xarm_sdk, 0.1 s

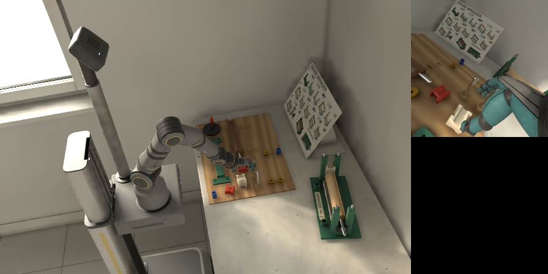R 457 122 855, -2 26 -96, 100 5 0, 64, tips 13 1 104, 18 77 106, 3 77 105. Base. Camera 288 -1190 2283, 2 74 -67, 99 -13 -12
arm.set_servo_cartesian([457.4, 121.9, 854.8, -179.8, -15.3, 92.7])
arm.set_gripper_position(670)
arm.move_thumb(13.0, 1.0, 103.9)
arm.move_index(18.2, 76.9, 105.6)
arm.move_middle(3.4, 77.4, 105.0)
base.move(0.0, 0.0, 0.0)

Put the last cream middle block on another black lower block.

arm.set_servo_cartesian([456.1, 122.3, 845.5, -179.8, -14.8, 92.6])
arm.set_gripper_position(624)
arm.move_thumb(13.0, 6.0, 104.0)
arm.move_index(18.2, 75.9, 104.6)
arm.move_middle(3.4, 74.4, 105.0)
base.move(-0.1, 0.0, 0.0)
